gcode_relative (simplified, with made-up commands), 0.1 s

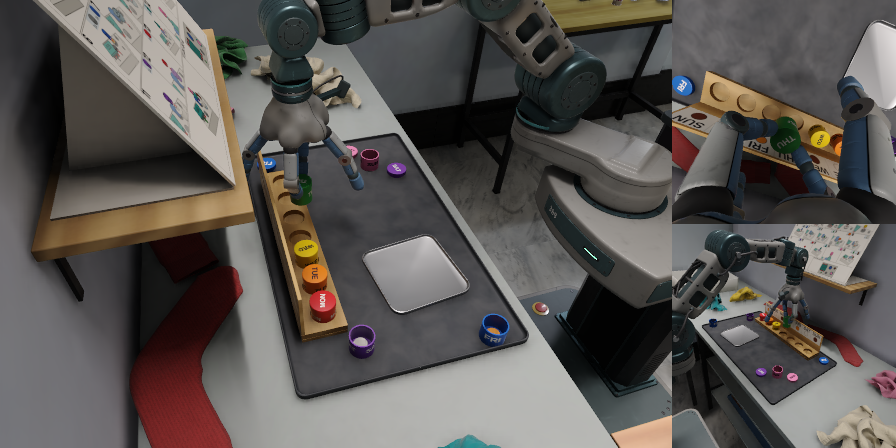R 623 -126 130, 0 0 -100, 38 92 0, 32, tips 0 -24 156, 98 0 156, 0 27 156, -97 0 155. Base. Camera 746 526 650, -20 -70 -69, -96 28 -1

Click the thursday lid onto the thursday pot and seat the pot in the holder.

G91 G1 X1.9 Y6.0 Z-8.6 A0.0 B0.0 C0.0 S17.1
